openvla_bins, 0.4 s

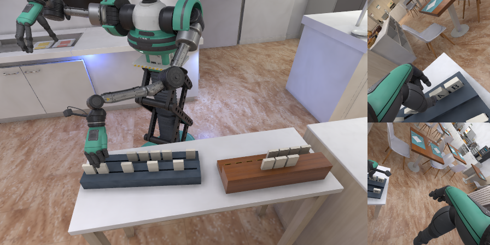R -540 -301 805, 4 76 64, -40 60 -69, 96, tips 15 -12 123, 21 106 124, 4 106 125, -13 107 122, -28 104 102. L -319 145 793, 5 77 63, -2 -63 77, 13, tips 15 -27 124, 15 -67 125, 6 -44 74, -10 -41 66, -21 -39 59. Base. Camera 731, -4 -77 -64

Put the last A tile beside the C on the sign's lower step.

128 128 128 128 128 128 255 128 128 128 128 128 128 128 128 128 128 128 128 128 128 128 128 147 144 128 128 130 9 128 122 128 128 134 128 128 128 128 128 128 128 128 128 128 128 128 128
